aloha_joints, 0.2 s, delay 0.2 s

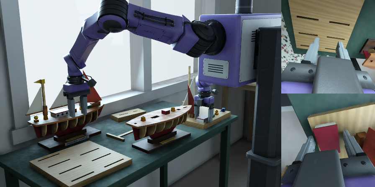R joints 83 50 53 107 -94 -60 -14, 400 -229 44, 0 0 -100, 99 12 0, 72. L joints 137 61 12 92 -48 -66 29, 477 481 213, 0 0 -100, 4 -100 0, 45. Torso joints 830. Base. Camera -639 1109 598, 74 -63 -24, -66 -75 -2
[2.383, 1.068, 0.209, 1.602, -0.845, -1.160, 0.514, 0.47, 1.450, 0.869, 0.919, 1.872, -1.648, -1.052, -0.247, 0.77, 0.830, 0.000, 0.000, 0.000]

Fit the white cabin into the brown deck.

[2.383, 1.068, 0.209, 1.602, -0.845, -1.160, 0.514, 0.47, 1.450, 0.869, 0.919, 1.872, -1.649, -1.052, -0.247, 0.25, 0.830, 0.000, 0.000, 0.000]
